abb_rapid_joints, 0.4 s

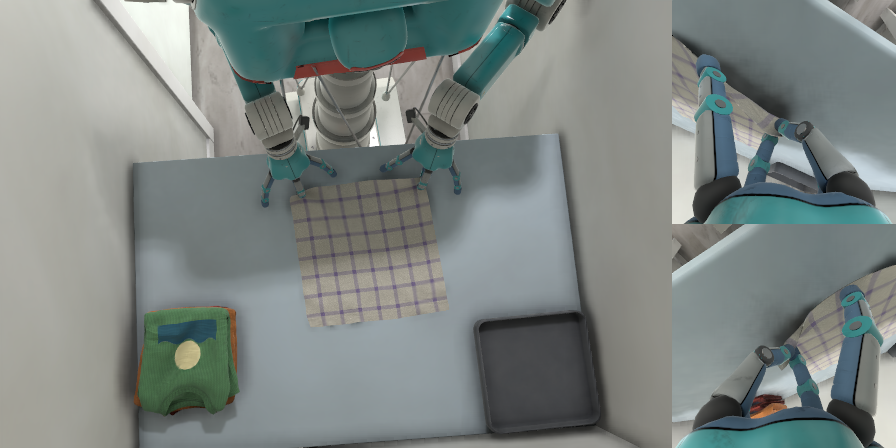R joints -31 -3 -31 128 -15 -73 -1, 253 -140 830, 45 12 -89, 86 23 46, 0, tips 0 7 119, 76 0 121, 0 10 127, -75 0 122. L joints -8 19 -46 125 -3 -80 22, 276 114 830, 42 -20 -89, -80 38 -46, 0, tips 0 -5 120, 83 0 119, 0 -10 126, -75 0 122. Torso joints 554. Base. Camera 482 -100 1932, -13 2 -99, 16 99 0
T_ROB_R: MoveAbsJ [-31.5,-2.7,-30.8,127.9,-14.6,-73.4,-1.1], vmax, fine, tool0;
T_ROB_R: g_MoveTo 0.0;
T_ROB_R: Set_thumb [0.0,7.2,118.7];
T_ROB_R: Set_index [76.0,0.0,121.4];
T_ROB_R: Set_middle [0.0,10.1,127.1];
T_ROB_R: Set_ring [-75.5,0.0,121.6];
T_ROB_L: MoveAbsJ [-8.3,18.9,-45.5,125.1,-3.0,-80.0,21.6], vmax, fine, tool0;
T_ROB_L: g_MoveTo 0.0;
T_ROB_L: Set_thumb [0.0,-5.2,120.2];
T_ROB_L: Set_index [83.0,0.0,118.8];
T_ROB_L: Set_middle [0.0,-9.9,126.1];
T_ROB_L: Set_ring [-75.4,0.0,121.7];
Set_torso [553.5];
Set_base [0.0,0.0,0.0];

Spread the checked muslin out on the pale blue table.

T_ROB_R: MoveAbsJ [-31.9,-2.8,-31.2,127.7,-15.2,-73.7,-1.0], vmax, fine, tool0;
T_ROB_R: Set_thumb [0.0,32.0,92.8];
T_ROB_R: Set_index [75.8,0.0,121.5];
T_ROB_R: Set_middle [0.0,-38.9,69.1];
T_ROB_R: Set_ring [-76.3,0.0,121.1];
T_ROB_L: MoveAbsJ [-8.8,18.9,-46.0,125.1,-3.5,-80.3,21.7], vmax, fine, tool0;
T_ROB_L: Set_thumb [0.0,-33.0,92.0];
T_ROB_L: Set_index [84.7,0.0,117.3];
T_ROB_L: Set_middle [0.0,37.0,71.3];
T_ROB_L: Set_ring [-75.7,0.0,122.0];
